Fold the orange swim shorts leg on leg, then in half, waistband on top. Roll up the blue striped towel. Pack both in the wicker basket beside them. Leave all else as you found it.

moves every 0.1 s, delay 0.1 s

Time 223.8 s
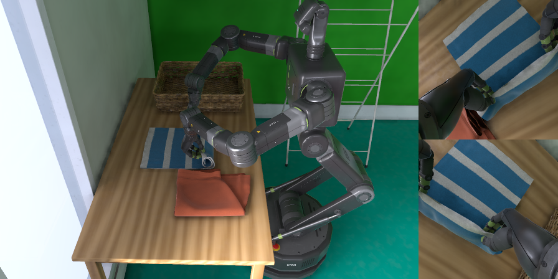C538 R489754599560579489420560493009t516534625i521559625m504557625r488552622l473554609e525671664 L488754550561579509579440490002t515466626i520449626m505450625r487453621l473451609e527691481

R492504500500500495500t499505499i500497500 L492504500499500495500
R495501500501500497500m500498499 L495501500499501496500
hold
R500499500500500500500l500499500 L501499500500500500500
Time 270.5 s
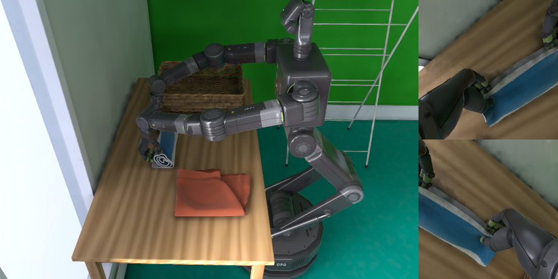C538 R442758601553584489416553495012t518533625i520561626m504560626r487557622l472561610e506682639 L441758551555583509584446491012t516466624i521438625m504438625r488440621l472438609e505688510

R501498500500500501500t496494498i500506499m500507499r500508500l500507500 L501498500500500501500t499510500i500493500m500495500r500494500l500494500
R501498500t497497499i500503500m500503500r500503500l500504500 Lt499506500i500497500m500498500r500497500l500497500
R500498500t498491499i500508500m500506500r500508500l500508500 L501498499t499509500i500494500m500494500r500493500l500493500
R500498500500500501500t501495500i500504500r500504500l500505500 L500498500500500501500t500502500i500498500m500497500r500496500l500496500
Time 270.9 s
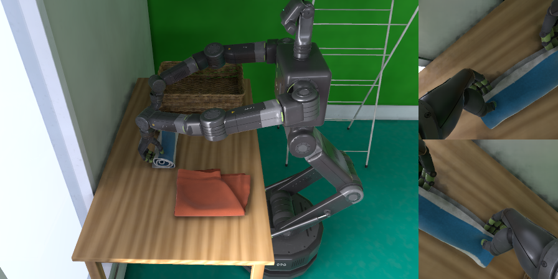C538 R442758601553584489415553495023t513528623i521566625m504566625r487565622l472567609e506682639 L441758551554584509584447491028t515476624i521433625m504434625r488434621l472432609e505688510

R496497500500500503500t502496501i500504500m500504500r500506500l500505500 L497497500500499503500i500497500m500496500r500496500l500496500
R491495500500501505500t502498501i500502500m500503500l500503500 L493495500500499505500i500498500r500498500l500498500
R489493500500501507500 L490493500500499506500m500498500r500498500
R490492500500501507500i500502500m500502500r500502500l500502500 L490492500500499506500t501500500i500498500m500498500r500498500l500498500
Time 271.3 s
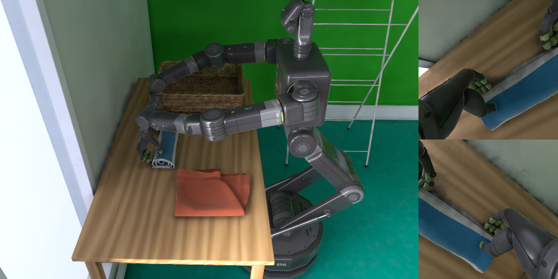C538 R438757601549587488413548495034t515522624i521571625m504571625r487571622l473573609e506682639 L438757551550586509587451492034t514478624i521429625m504429626r488429622l472427609e505687510

R492491501501501508500e499490505 L491492500500499507500
R495489501501501508500t500498500i500502500m500502500r500502500l500502500 L493491499500499508500t500501500i500498500m500498500r500499500e500493490
R500484501500501509500l500502500 L497489499500500508500i500499500m500499500r500499500e501491485
R505479500500500509500t500497500i500503500m500503500r500503500l500503500 L501487498500500508500t500502500i500498500m500498500r500498500l500498500e502490481
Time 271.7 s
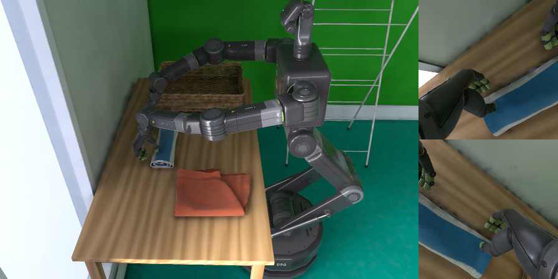C538 R435754601539592489408539497037t515521624i521573625m504573625r487573622l473575609e506677642 L434754551541591510591460493036t515478624i521427625m504427626r488427622l472425609e504685507

R509473501500499510500 L504484498501501508500t500502500i500499500
R513469501500499509500t500497500i500503500m500503500r500503500l500503500 L504481498501503509500t500503500i500498500m500498500r500498500l500498500
R516469501499498508500 L504478497500505509500
R518473500499497507500t500497500i500502500m500502500r500502500l500502500 L505477497500506509500t500502500i500498500m500498500r500498500l500498500
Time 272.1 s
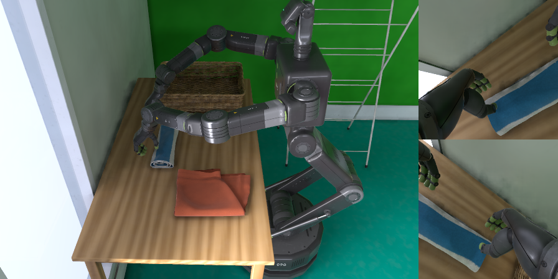C538 R438743602526596489403526496043t515518624i521576625m504576625r487576622l473578609e509666653 L434748550529595509595471490040t515481624i521425625m504425626r488425622l472423609e506681498

R519481500500495505500 L505478496500507509500
R518489499500494502500e506488511 L505481496501508508500t500501500
R512495499 L504488497
L502494498500502501500
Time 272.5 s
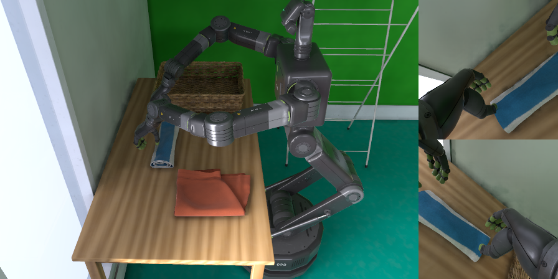C538 R445736601520597490402519489047t515516624i521577625m504578625r487578622l473580609e512658661 L435740548519598507597483481043t515482624i521424625m504424626r487423622l472422609e508677489

hold
R501499500
hold
hold
hold
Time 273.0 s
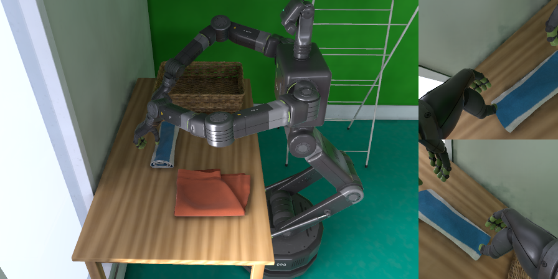C538 R445736601521597490403520489047t515516624i521577625m504578625r487578622l473580609e513657661 L435739548519598507596483480044t515482624i521424625m504424626r487423622l472422609e509676487

R501499499
hold
hold
hold
R513496498500496501500i500501500m500501500r500501500l500501500 L503496498500504503500t500501500i500499500m500499500r500499500l500499500
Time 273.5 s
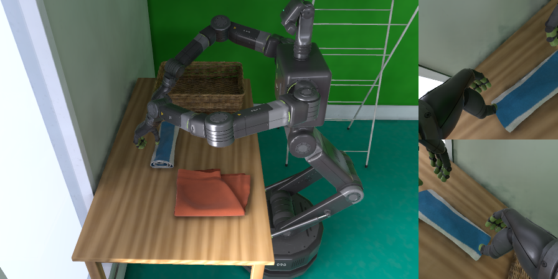C538 R445736601521597490403520489047t515516624i521577625m504578625r487578622l473580609e513657661 L435739548519598507596483480044t515482624i521424625m504424626r487423622l472422609e509676487

R526495496501491502500t500498500i500502500m500502500r500502500l500502500 L505494496501508505500t500502500i500498500m500498500r500498500l500498500
R534494493501488502500 L507493494501509505500
R538495491501486501500m500502500r500502500l500502500 L508495493500510505500t500502500i500498500r500498500l500498500e507498486
R540495490501485501500 L509496492500511505500e508498485
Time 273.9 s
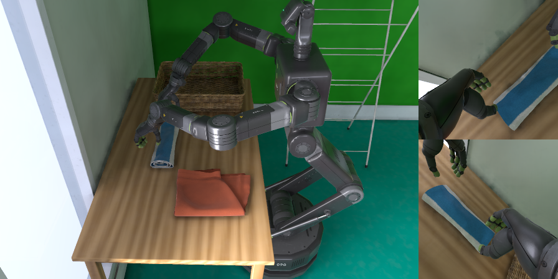C538 R455735599520598494404518477050t514514624i521579625m504579625r487580622l473581609e515655665 L437737547514599506595489470047t515484624i521422625m504422626r487422622l472420609e510676483

R541496489502484501500t501499500i500502500l500502500 L510496491501512504500t500502500m500499500l500498500
R541497487502483501500r500501500e506492507 L511497490501512503500i500499500r500499500
R542498486502482501500t500498500m500501500r500502500e504493503 L512497489501513504500i500499500m500498500r500499500
R540497485502482501500e503494502 L513497489501514504500i500499500r500499500
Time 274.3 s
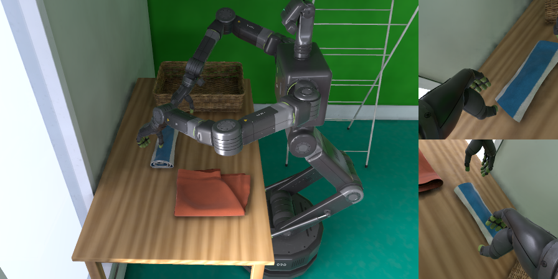C538 R472734594518598501412517455052t515514624i522581625m504580625r487581622l473584609e518652670 L441736543509600505589494454050t514486624i521421625m504421626r487420622l472418609e514676476

R537498485501483500500t500498500i499501500m500502500l500501500e501497500 L513497489501514503500t501501500i500499500r500499500l500499500
R531498484501484500500e499496497 L513497490501514503500i500499500r500499500
R526499484501484501500i500502500r500501500l500501500 L513498490501514503500t500502500i500498500m500499500r500498500l500499500
R524500482501485501500t500499500 L514499489501514502500
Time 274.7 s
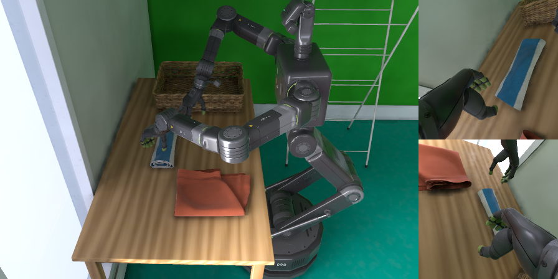C538 R486733588516598507425517436055t515512624i521582625m504582625r487582622l473585609e519649670 L446736538504600505577500437052t515486624i521420625m504420626r487419622l472417609e519677469

R523500480500485500500t500499500m500501500r500502500l500501500 L513498490501514502500t500502500m500498500l501499500
R522501478500486500500 L513499491501513502500i500499500r500499500
R521501477500486501500t500498500i500501500m500502500l500501500 L512499492501513502500i500499500r500499500l500498500
R520501475501486501500e490500477 L511499493501513502500t500501500r500499500
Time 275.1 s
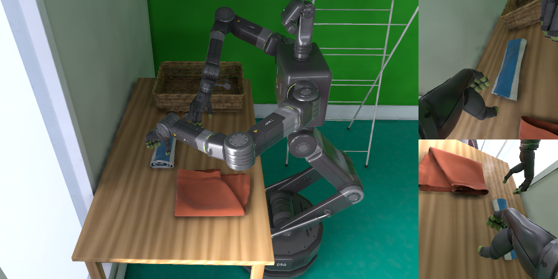C538 R495734579513599511441517421057t515511624i521583625m504583625r487584622l473586609e517649665 L451736534502600505564503423055t515488624i521418625m504418626r487418622l473416609e523679464

R519502473501487500500i500501500r500501500l500501500e490498476 L510500493502512502500t500502500i500498500m500499500r500498500
R518503471500487500500e490501473 L511501493502512502500i500499500e506504494
R517503471500487501500t500499500i500501500m500501500l500501500e490504473 L511501493501512502500i500498500m500498500l500499500
R516502470500488501500e491503472 L510501494501512502500
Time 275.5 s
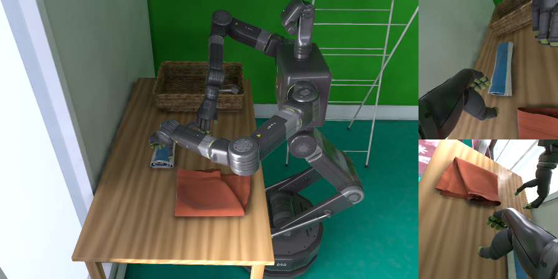C538 R501735569510598514455518413060t515509624i521584625m504584625r487585622l473587609e512649655 L454736531500600507551506414058t515490624i521417625m504417626r487416622l472414609e527682461

R514504470500488501500t500499500i500501500r500501500l500501500e491505472 L510503495501511501500t500501500r500499500l500499500
R512504470500489501500e492506471 L510503495501511501500
R512502469499489501500t500499500i500501500m500501500e493505470 L508500496502511502500t500502500i500499500m500499500r500499500l500499500
R512505471500490500500 L510506496501510501500t500501500r500499500
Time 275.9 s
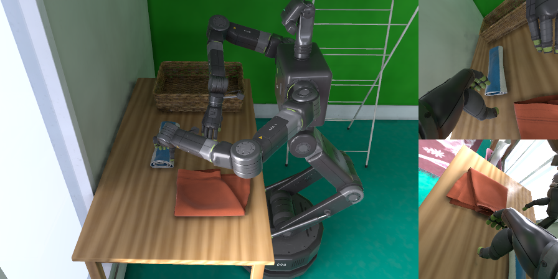C538 R507737555506598517472517405061t515509624i521585625m504585625r487586622l473588609e509651643 L458737528499600509533509406060t515491624i521416625m504416626r487415621l472413609e529683459

R509504471500490501500t500499500i500501500r501501500 L508503496501510501500t500501500i500499500m500499500r500499500
R507504472499490501500 L508502496501509501500
R507504472499491500500i500501500r500501500l500501500 L508502497501509501500t500501500i500499500m500499500r500499500l500499500
R506503474499492500500 L508503497501508501500
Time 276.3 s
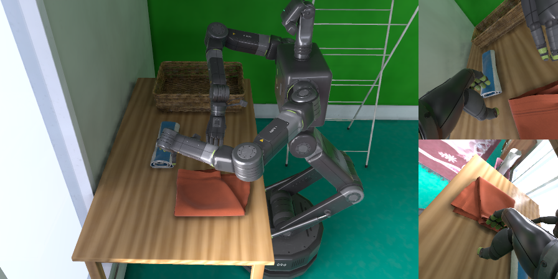C538 R510739544503598517485517403063t515508624i521586625m504586625r488586622l473588609e507655631 L461739526499599511521511403062t515491624i521415625m504415626r487414621l472412609e530686458

R506503475500492501500t500499500m500501500 L507503498501507501500t500501500m500499500r500499500
R505504477500493501500e499520480 L506503498501507500500
R504503478500493500500e498529485 L506502498501507500500t500501500i500499500m500499500r500499500
R502503481499494500500e499529487 L506502499500506500500
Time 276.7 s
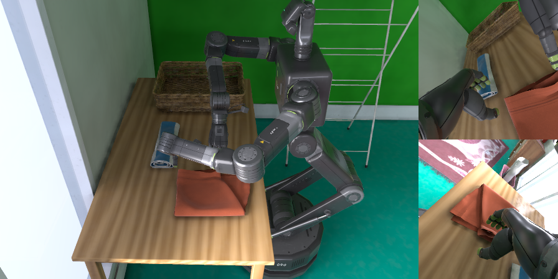C538 R512741531501598518497518402064t515507624i521586625m503586625r487587622l473589609e506661621 L464741525499599513509513401063t515492624i521414625m504414626r487413621l472411609e530687458

R502503483499495501500e501524486 L505502499500505501500
R502500490e501514491
R502500497500499500500 L502499500500501500500
hold
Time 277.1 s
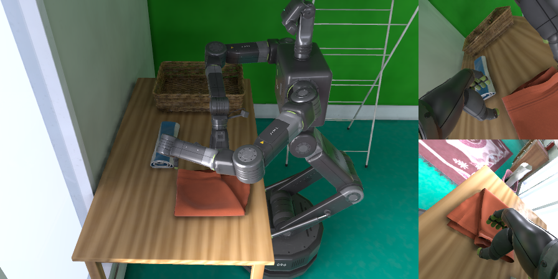C538 R513742525499599517503517402064t515507624i521586625m503587625r487587622l473589609e506671617 L465742524499599514503514401064t515493624i521413625m504413626r487413621l472411609e531688458

R500498501
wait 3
R501499502 L501499502
hold
hold
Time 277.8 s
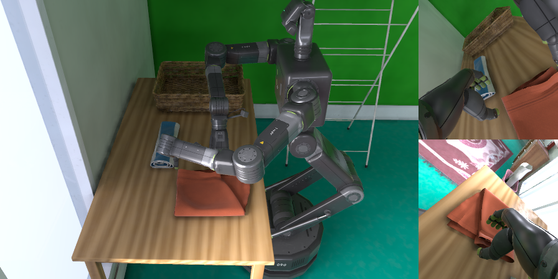C538 R513742525500599517503517402064t515507624i521586625m503587625r487587622l473589609e506671617 L465742524499599514503514401064t515493624i521413625m504413626r487413621l472411609e530688458

hold
hold
B499506499
B496516498
B493527496
